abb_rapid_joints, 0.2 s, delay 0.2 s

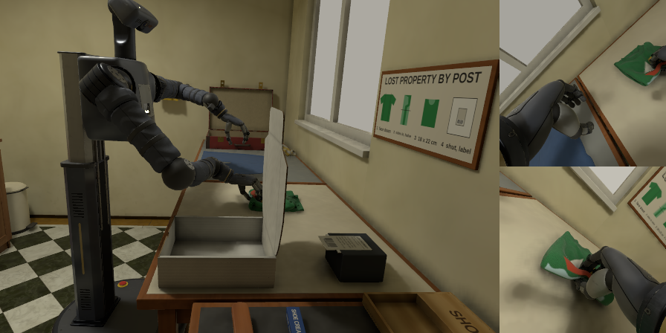R joints 44 14 -88 94 -18 -79 91, 529 37 18, 43 1 -90, 90 2 43, 11, tips 16 36 123, 21 62 125, 4 63 125, -13 61 122, -28 63 110. L joints 65 88 -76 139 42 -56 61, 437 303 203, 14 -1 -99, -99 7 -14, 46, tips 15 -16 124, 21 -78 125, 4 -78 125, -12 -78 122, -28 -80 110. Torso joints 689. Base. Camera 495 -1186 442, 0 97 -23, 100 1 5
T_ROB_R: MoveAbsJ [43.8,13.6,-88.4,93.7,-18.4,-79.3,91.2], vmax, fine, tool0;
T_ROB_R: g_MoveTo 11.3;
T_ROB_R: Set_thumb [15.7,36.2,122.6];
T_ROB_R: Set_index [20.6,62.3,124.8];
T_ROB_R: Set_middle [4.3,62.8,125.2];
T_ROB_R: Set_ring [-12.6,61.2,121.8];
T_ROB_R: Set_little [-28.1,63.1,109.7];
T_ROB_L: MoveAbsJ [65.2,87.9,-76.4,138.5,42.4,-55.8,61.4], vmax, fine, tool0;
T_ROB_L: g_MoveTo 46.3;
T_ROB_L: Set_thumb [14.5,-16.5,124.2];
T_ROB_L: Set_index [21.3,-77.8,125.4];
T_ROB_L: Set_middle [3.7,-77.7,125.3];
T_ROB_L: Set_ring [-12.3,-78.2,122.0];
T_ROB_L: Set_little [-27.7,-80.1,109.5];
Set_torso [689.4];
Set_base [0.0,0.0,0.0];

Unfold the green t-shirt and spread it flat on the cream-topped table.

T_ROB_R: MoveAbsJ [43.2,13.5,-89.4,92.5,-22.2,-78.6,93.2], vmax, fine, tool0;
T_ROB_R: g_MoveTo 0.3;
T_ROB_R: Set_thumb [18.1,61.6,112.5];
T_ROB_R: Set_index [20.7,47.7,120.0];
T_ROB_R: Set_middle [4.3,54.9,122.2];
T_ROB_R: Set_ring [-12.6,57.7,121.8];
T_ROB_R: Set_little [-28.0,59.6,109.7];
T_ROB_L: MoveAbsJ [65.2,87.8,-76.3,138.5,42.5,-55.8,61.3], vmax, fine, tool0;
T_ROB_L: g_MoveTo 46.1;
T_ROB_L: Set_thumb [14.6,-16.2,124.2];
T_ROB_L: Set_index [21.3,-77.9,125.4];
T_ROB_L: Set_middle [3.8,-77.8,125.2];
T_ROB_L: Set_ring [-12.3,-78.4,122.0];
T_ROB_L: Set_little [-27.6,-80.3,109.5];
Set_base [0.3,0.0,0.0];
